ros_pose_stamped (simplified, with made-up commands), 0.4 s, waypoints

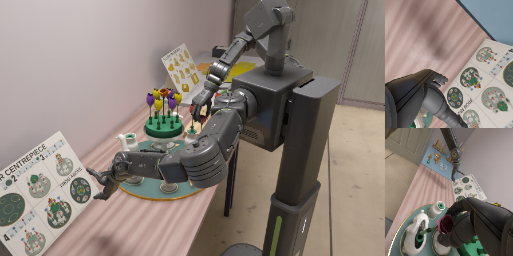R 316 40 241, 0 1 -100, 13 99 1, 36, tips 13 14 104, 20 62 105, 5 63 105, -9 35 49, -18 35 44. L 359 543 165, 96 17 -22, 21 3 98, 81, tips 13 12 103, 17 -91 104, 4 -92 105, -11 -92 102, -23 -90 84. Base. Camera -456 1015 864, 57 -67 -48, -75 -66 3
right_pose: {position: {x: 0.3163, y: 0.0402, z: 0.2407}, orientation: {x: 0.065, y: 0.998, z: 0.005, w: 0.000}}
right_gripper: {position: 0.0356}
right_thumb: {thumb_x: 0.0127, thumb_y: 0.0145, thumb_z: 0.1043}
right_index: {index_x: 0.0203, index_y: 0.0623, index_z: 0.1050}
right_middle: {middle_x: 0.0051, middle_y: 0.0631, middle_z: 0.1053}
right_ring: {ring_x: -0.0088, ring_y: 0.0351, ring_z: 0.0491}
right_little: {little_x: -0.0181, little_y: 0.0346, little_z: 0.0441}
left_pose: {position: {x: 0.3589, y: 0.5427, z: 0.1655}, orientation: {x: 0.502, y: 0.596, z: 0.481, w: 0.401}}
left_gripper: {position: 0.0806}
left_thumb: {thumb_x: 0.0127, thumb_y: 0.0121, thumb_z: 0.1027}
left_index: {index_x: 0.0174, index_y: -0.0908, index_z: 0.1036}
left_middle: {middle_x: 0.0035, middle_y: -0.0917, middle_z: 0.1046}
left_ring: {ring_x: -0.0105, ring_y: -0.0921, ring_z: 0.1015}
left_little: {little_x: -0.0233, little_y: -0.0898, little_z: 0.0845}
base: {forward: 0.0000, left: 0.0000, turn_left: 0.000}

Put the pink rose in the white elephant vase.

right_pose: {position: {x: 0.3160, y: 0.0355, z: 0.2370}, orientation: {x: 0.065, y: 0.998, z: -0.002, w: 0.018}}
right_gripper: {position: 0.0209}
right_thumb: {thumb_x: 0.0127, thumb_y: 0.0203, thumb_z: 0.1036}
right_index: {index_x: 0.0203, index_y: 0.0598, index_z: 0.1047}
right_middle: {middle_x: 0.0049, middle_y: 0.0597, middle_z: 0.1047}
right_ring: {ring_x: -0.0090, ring_y: 0.0353, ring_z: 0.0490}
right_little: {little_x: -0.0178, little_y: 0.0346, little_z: 0.0440}
left_pose: {position: {x: 0.3588, y: 0.5425, z: 0.1656}, orientation: {x: 0.502, y: 0.596, z: 0.481, w: 0.401}}
left_thumb: {thumb_x: 0.0128, thumb_y: 0.0122, thumb_z: 0.1028}
left_index: {index_x: 0.0174, index_y: -0.0908, index_z: 0.1037}
left_middle: {middle_x: 0.0036, middle_y: -0.0910, middle_z: 0.1045}
left_ring: {ring_x: -0.0105, ring_y: -0.0922, ring_z: 0.1015}
left_little: {little_x: -0.0234, little_y: -0.0897, little_z: 0.0846}
base: {forward: 0.0001, left: 0.0000, turn_left: 0.000}
